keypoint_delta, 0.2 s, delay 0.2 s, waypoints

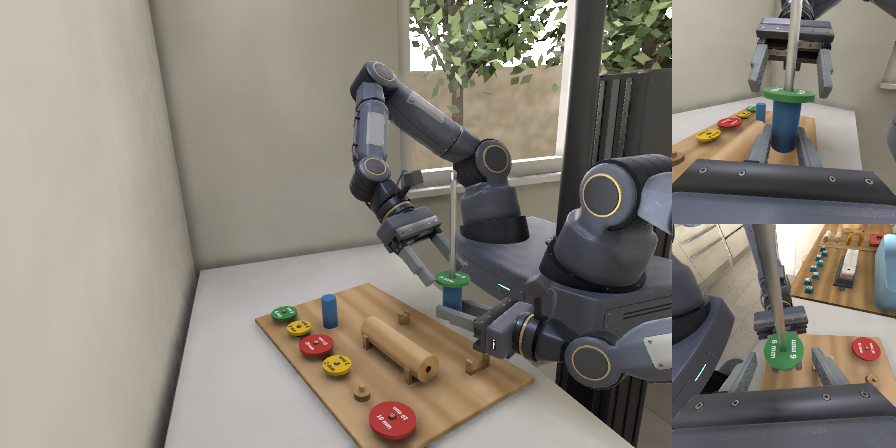R 166 272 639, 49 64 -59, -77 1 -63, 75. L 176 338 626, -68 0 73, 73 0 68, 31. Base. Camera 438, -2 27 96, 100 7 0

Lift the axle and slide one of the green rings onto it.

R473476518479520505491519519 L500498500478502480523502522 B500500500
